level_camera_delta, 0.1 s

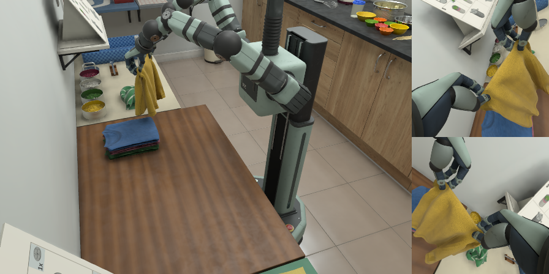R -240 534 1271, -1 100 -9, -100 -2 -8, 0, tips 14 38 102, 17 51 106, 4 49 105, -11 42 103. L -263 536 1141, 2 100 8, 93 1 -36, 0, tips 18 -37 103, 17 -49 106, 7 -46 106, -11 -40 102. Base. Camera 835, 0 60 80, 100 0 0

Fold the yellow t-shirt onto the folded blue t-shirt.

R493500495500498501500t504527483i499475488m500488494r500500500 L496500494500499501500t500470481i499524488m497512493r500500500 B500500500
